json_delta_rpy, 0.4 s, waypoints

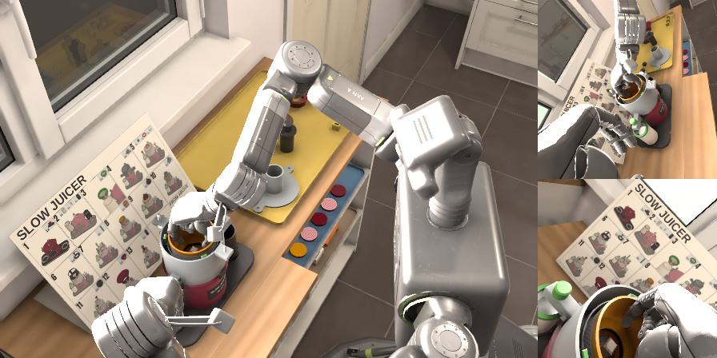R 509 -27 979, 3 -2 -100, 99 -13 3, 24, tips 15 18 124, 19 71 125, 7 43 74, -10 40 66, -22 39 60. L 461 261 1153, 0 -1 -100, -20 98 -1, 32, tips 15 -23 124, 24 -70 125, 6 -70 125, -10 -40 66, -22 -39 59. Base. Camera 261 667 1957, 8 -67 -74, -99 -13 0

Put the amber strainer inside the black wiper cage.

{"right": {"position": {"x": 0.0, "y": 1.1, "z": -4.5}, "rotation": {"roll": 0.1, "pitch": -0.4, "yaw": 0.0}, "grip": 0.49, "thumb": {"thumb_x": -1.6, "thumb_y": -16.1, "thumb_z": -0.9}, "index": {"index_x": 0.4, "index_y": 13.8, "index_z": 0.0}, "ring": {"ring_x": 0.0, "ring_y": 0.1, "ring_z": 0.0}, "little": {"little_x": 0.9, "little_y": 0.3, "little_z": 0.2}}, "left": {"position": {"x": -0.1, "y": -0.1, "z": 0.4}, "rotation": {"roll": 0.1, "pitch": 0.0, "yaw": 0.0}, "thumb": {"thumb_x": -0.1, "thumb_y": -0.1, "thumb_z": 0.0}, "index": {"index_x": 0.0, "index_y": 0.1, "index_z": 0.0}, "ring": {"ring_x": -0.1, "ring_y": 0.0, "ring_z": 0.1}, "little": {"little_x": 0.7, "little_y": 0.0, "little_z": -0.7}}, "base": {"forward": 0.1, "left": 0.0, "turn_left": 0.0}}
